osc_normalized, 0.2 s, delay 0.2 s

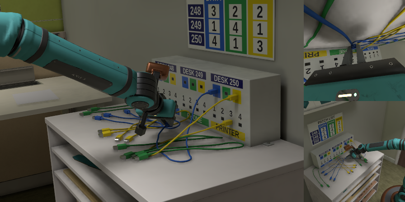R 776 -17 41, 73 29 -62, -37 93 0, 13. Camera -194 -963 436, 67 70 -24, 71 -70 -6

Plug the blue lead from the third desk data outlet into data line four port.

[0.099, 0.182, 0.063, 0.004, -0.007, -0.088, 1.00]
